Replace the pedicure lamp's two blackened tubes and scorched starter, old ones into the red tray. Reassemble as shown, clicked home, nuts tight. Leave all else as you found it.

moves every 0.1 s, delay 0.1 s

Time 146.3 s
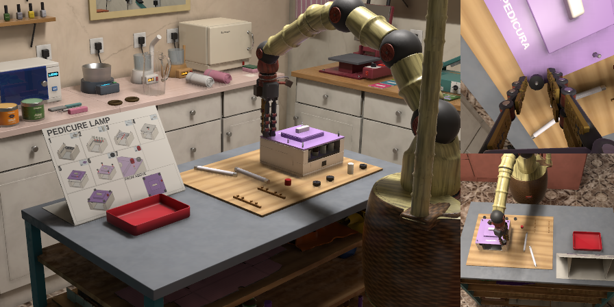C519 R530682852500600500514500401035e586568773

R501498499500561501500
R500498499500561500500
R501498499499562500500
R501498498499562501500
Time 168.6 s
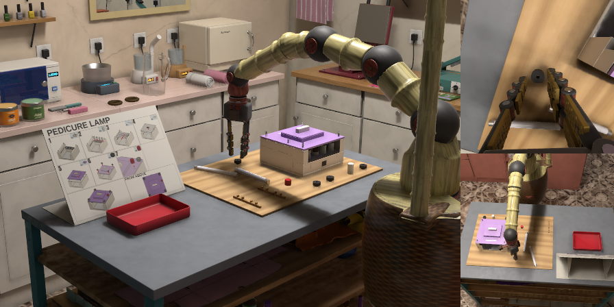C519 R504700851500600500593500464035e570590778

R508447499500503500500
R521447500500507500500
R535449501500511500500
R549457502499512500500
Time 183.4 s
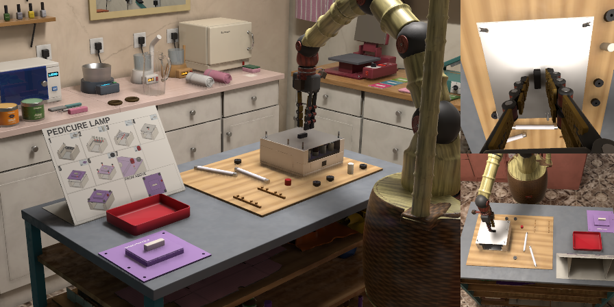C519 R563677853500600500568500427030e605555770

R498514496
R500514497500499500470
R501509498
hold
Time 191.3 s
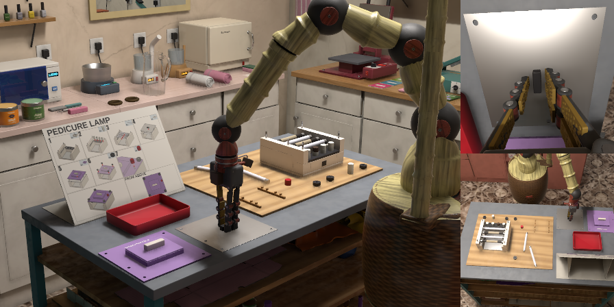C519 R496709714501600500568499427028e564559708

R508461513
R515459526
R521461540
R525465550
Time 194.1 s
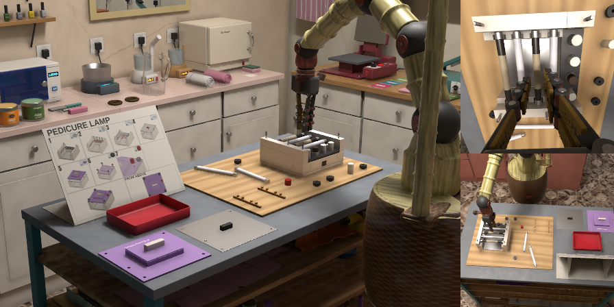C519 R563679852500600499568500427023e604555769

R500513499
hold
hold
hold
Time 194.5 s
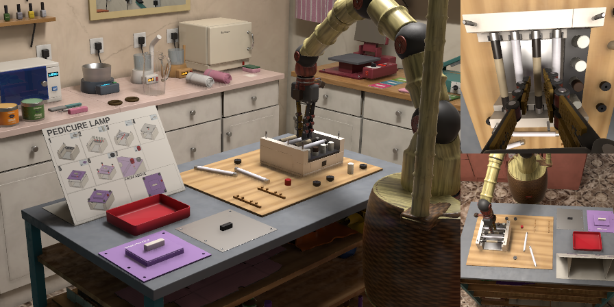C519 R563684852500600500568500427023e603558771

hold
hold
R499498497
hold
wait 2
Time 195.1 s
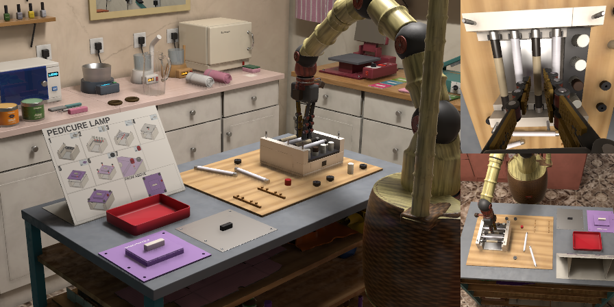C519 R562684851500600500568500427023e603558771

R500505498
R500512498
R500517498
R500515499
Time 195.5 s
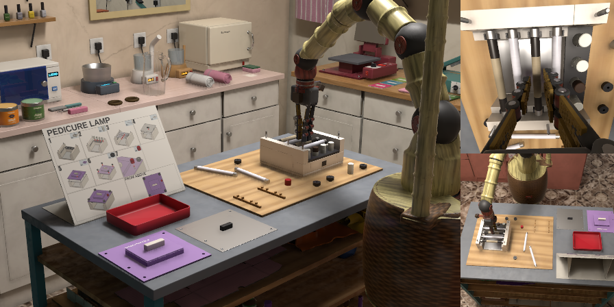C519 R562688851500600500568500427023e602559772

R500508498
hold
R500498498
R501498498500500500477
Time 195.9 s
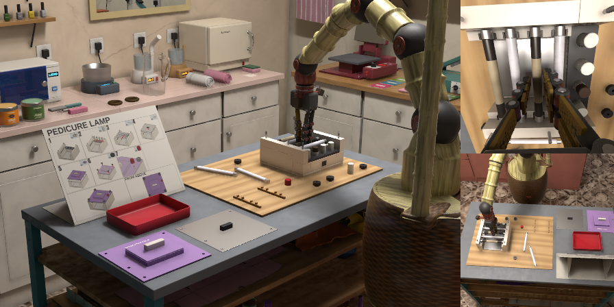C519 R562691851500600500568500427023e602561773

hold
R500498499
hold
hold
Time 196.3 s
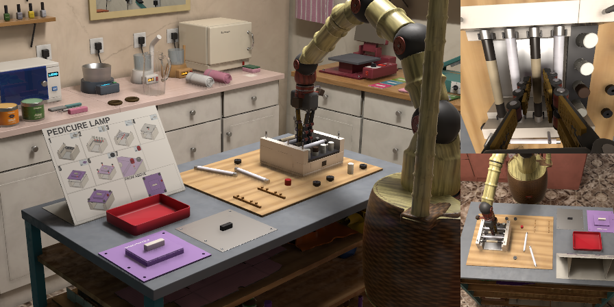C519 R562691851500600500568500427016e602561773

hold
hold
hold
hold
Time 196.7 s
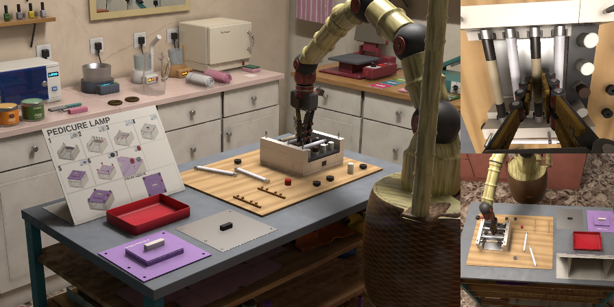C519 R562691851500600500568500427015e602561773

hold
R500495498
R500493499
hold
hold
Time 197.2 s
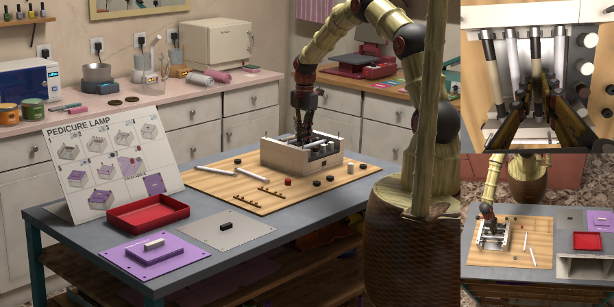C519 R562691851500600500568500427015e602561773

hold
hold
hold
hold
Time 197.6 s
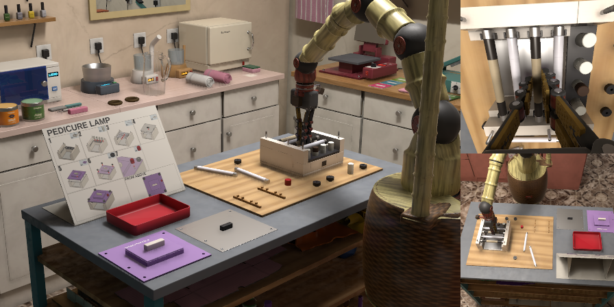C519 R562690851500600500568500427015e602561773

R501485498
R501471498
R500458498
R499457496
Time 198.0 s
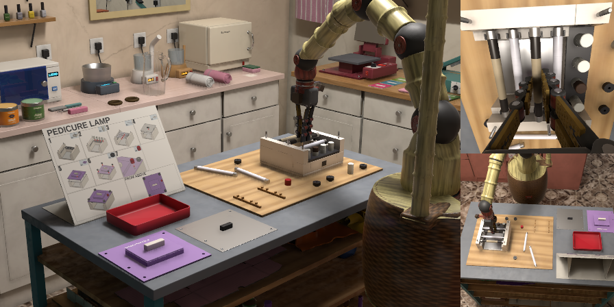C519 R562683851500600500568501427015e604557770

R491460489
R481468479
R467477466
R458485456
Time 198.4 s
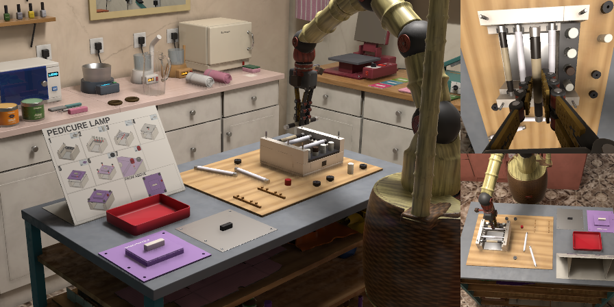C519 R559670848500600500568501427015e604551765

R453492450
R453497449
R454500450
R454503451
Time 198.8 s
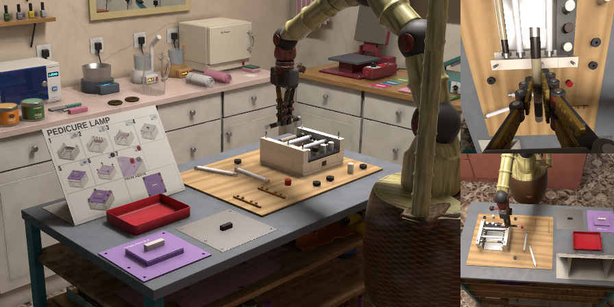C519 R541666829500600501568500427015e597547754

R454505451
R454507451
R454508451
R454508451499500501500
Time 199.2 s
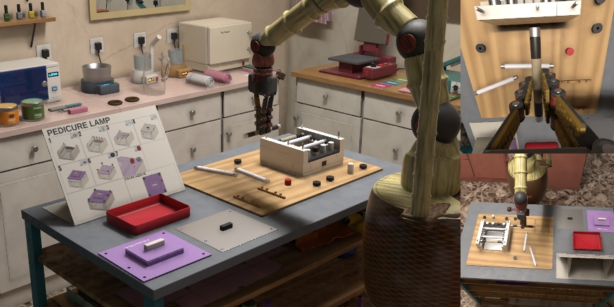C519 R522669809501600501568500427015e589547746

R454509451
R454509452
R455510452
R455511453
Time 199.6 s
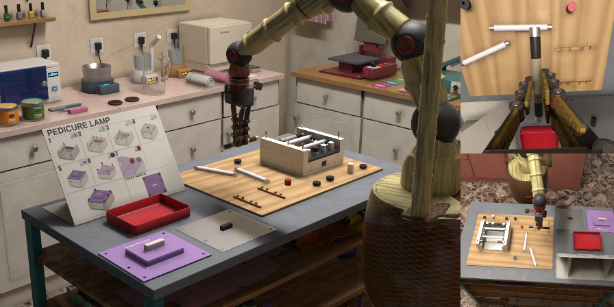C519 R503673789501600501568500427015e579550739

R455512453
R455513453
R456514453
R456515453
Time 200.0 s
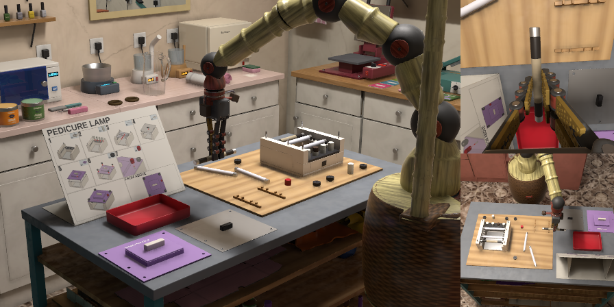C519 R482679767501600501568500427015e565558731

R456515453
R456516454
R456518454
R457520455
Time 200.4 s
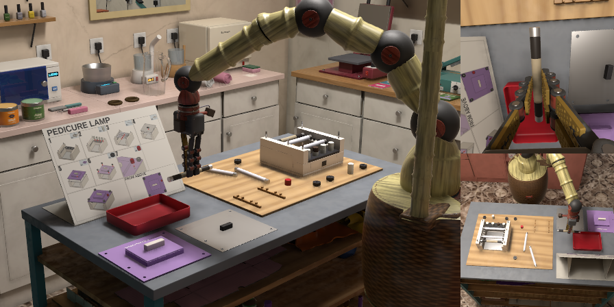C519 R466685751501600501568500427015e555565725

R460521459
R466521465499501502500
R476519475
R487516485
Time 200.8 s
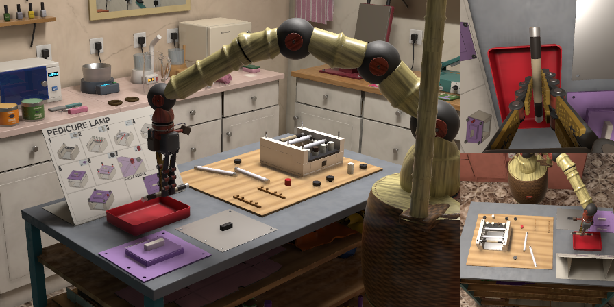C519 R447695732501600500567500426015e542581717

R495508494
hold
hold
hold
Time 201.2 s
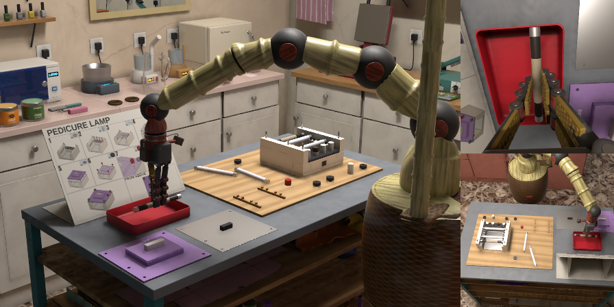C519 R445699729500600500567500426015e540583716

hold
hold
hold
R503498501
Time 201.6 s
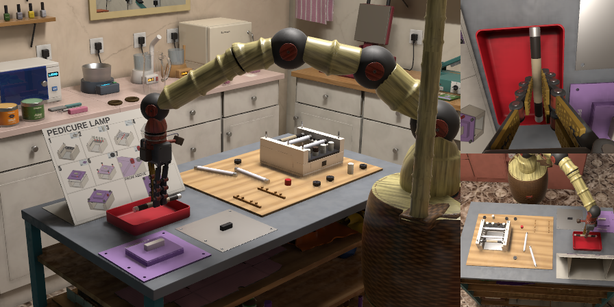C519 R445699729500600500567500426015e540584716

hold
hold
R502497501
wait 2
R497502495500499500500
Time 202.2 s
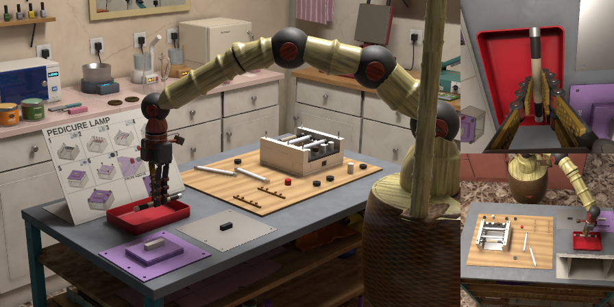C519 R445699730500600500567500426015e541583716

R494507491500498500500
R495516491
R498522495500499500500
R501521498
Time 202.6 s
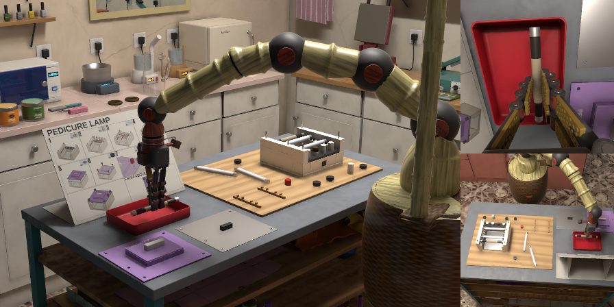C519 R443704727500600500569500427015e537589715

R501515499
R501506500
hold
R502498500
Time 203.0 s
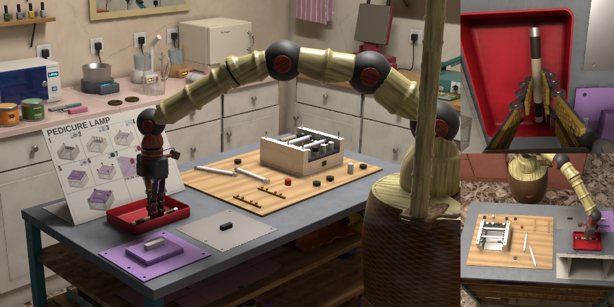C519 R443710727500600500569500427015e537592715

hold
hold
R501498500500500500510
R501498500500500500508
hold
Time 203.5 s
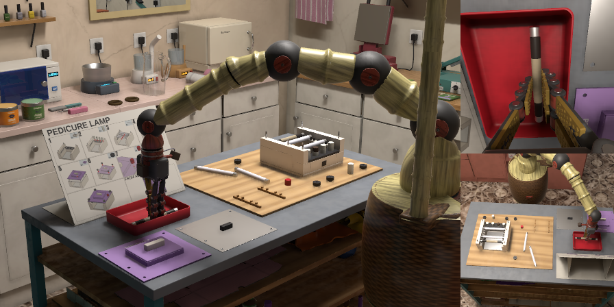C519 R443710727500600500569500427015e537592715

hold
hold
hold
hold
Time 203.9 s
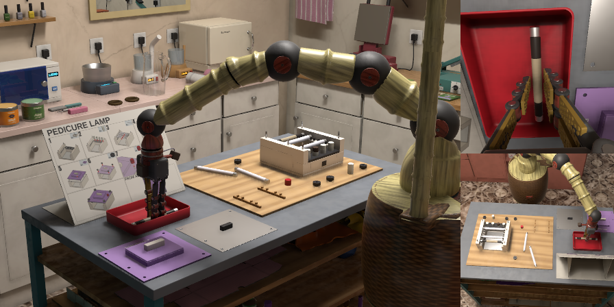C519 R443710727500600500569500427023e536592715

hold
R502485500
R503472501
R505459504500500501500
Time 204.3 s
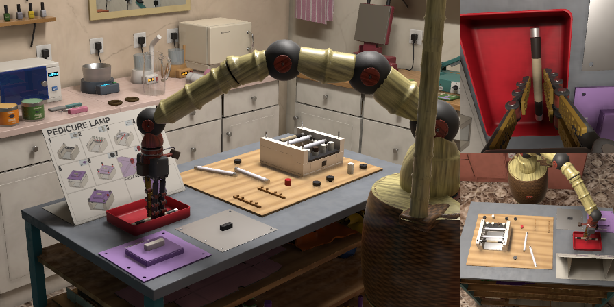C519 R442705727500600500569500427023e538589715

R511458510
R520458524
R530461538
R538466547
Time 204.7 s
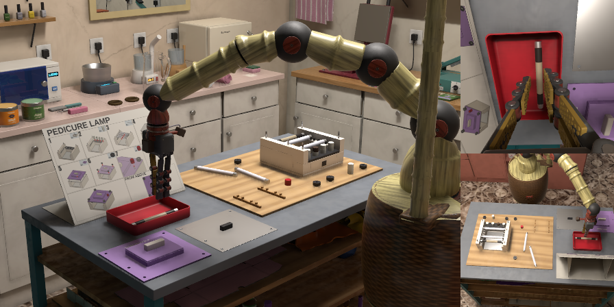C519 R449690735499600500569500427023e545575719

R540470549
R541476550
R541478551
R542481551
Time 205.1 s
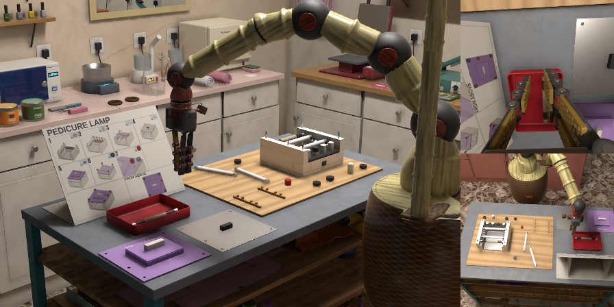C519 R463680753499600499569500427023e554566725

R543482552
R543483553
R543484553
R543486553501501499500
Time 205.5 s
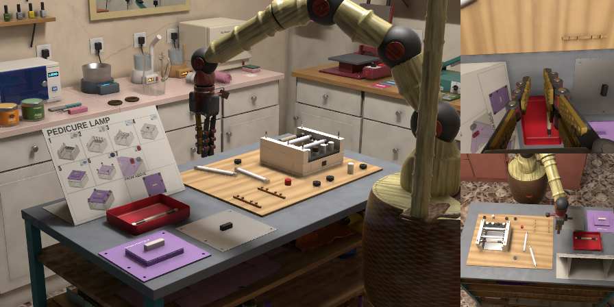C519 R480673774499600499569500427023e566558734

R543487553
R543488553501500499500
R543489553
R543490553
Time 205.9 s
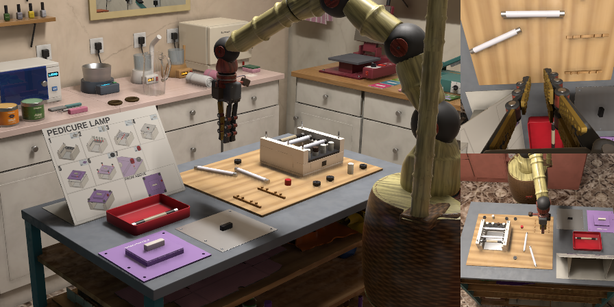C519 R498668798499600500568500427023e578553744

R543491553
R543491553
R543493553
R543494553
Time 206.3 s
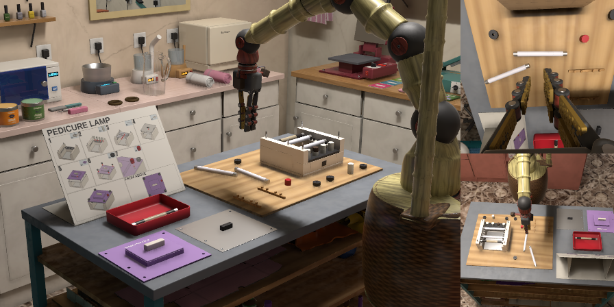C519 R513666817499600499568500427023e583552750

R544496554
R544498553
R543500553
R542503552
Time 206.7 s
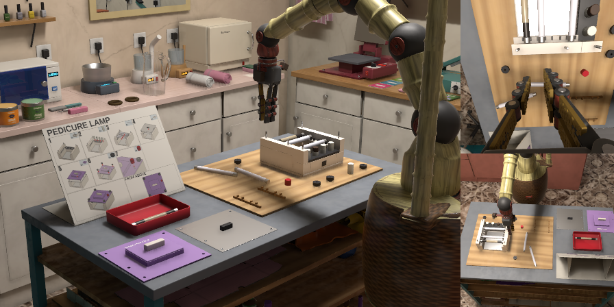C519 R530665839499600499569500427023e590554761

R542506551
R539513547501501499500
R533520540
R521529526
